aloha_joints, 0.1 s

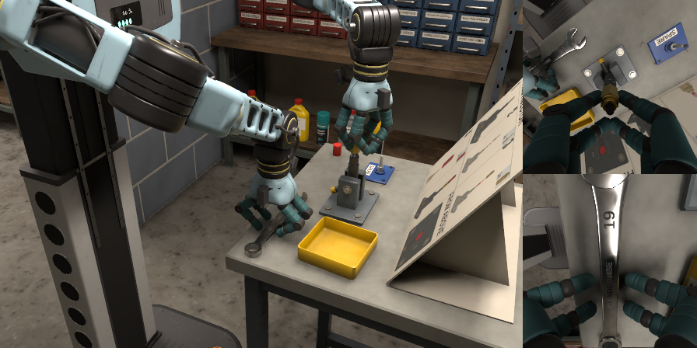R joints 76 8 -119 89 74 -60 91, 366 12 -5, 0 0 -100, 100 -3 0, 29, tips 19 -22 109, 19 23 109, -19 23 109, -19 -23 109. L joints 71 36 -80 93 -105 89 112, 492 138 148, 0 0 -100, 56 83 0, 13, tips 19 14 130, 19 -15 131, -19 -5 127, -19 6 127. Torso joints 808. Base. Camera 682 -688 575, -38 77 -51, 90 43 -1
[1.235, 0.630, -1.401, 1.629, -1.841, 1.553, 1.949, 0.12, 0.019, 0.014, 0.130, 0.019, -0.015, 0.131, -0.019, -0.005, 0.127, -0.019, 0.006, 0.127, 1.324, 0.133, -2.077, 1.556, 1.290, -1.041, 1.596, 0.26, 0.019, -0.022, 0.109, 0.019, 0.023, 0.109, -0.019, 0.023, 0.109, -0.019, -0.023, 0.109, 0.808, 0.000, 0.000, 0.000]

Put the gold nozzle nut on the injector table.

[1.245, 0.636, -1.376, 1.638, -1.835, 1.583, 2.121, 0.00, 0.019, 0.000, 0.124, 0.019, 0.008, 0.120, -0.019, 0.006, 0.121, -0.019, -0.005, 0.121, 1.323, 0.133, -2.077, 1.556, 1.290, -1.041, 1.596, 0.26, 0.019, -0.023, 0.109, 0.019, 0.023, 0.109, -0.019, 0.023, 0.109, -0.019, -0.023, 0.109, 0.808, 0.000, 0.000, 0.000]
